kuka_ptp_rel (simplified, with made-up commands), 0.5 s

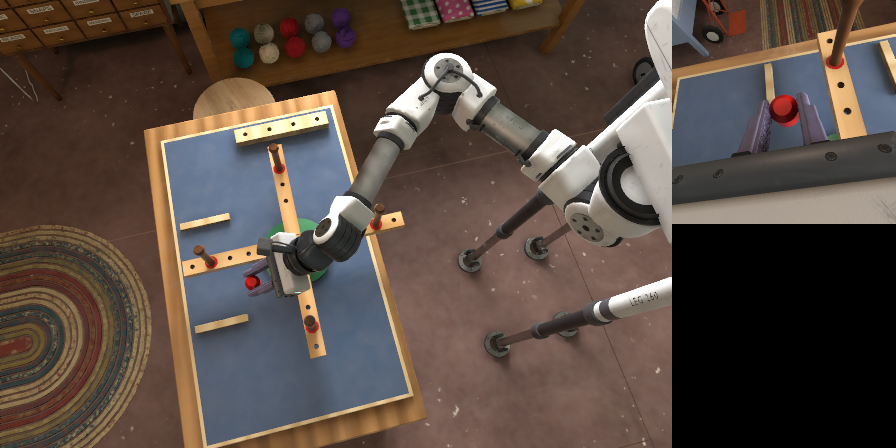R joints 62 90 -91 111 -131 57 58, 873 -45 145, 76 4 -64, 6 -100 1, 29. Torso joints 636. Base. Camera 756 177 1062, -7 -31 -95, -97 22 0

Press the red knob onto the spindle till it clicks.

PTP_REL {A1 18.54, A2 1.71, A3 -3.51, A4 7.28, A5 17.19, A6 -16.25, A7 -26.96}
GRIP(0.0)
SET_torso({t1 2.6})
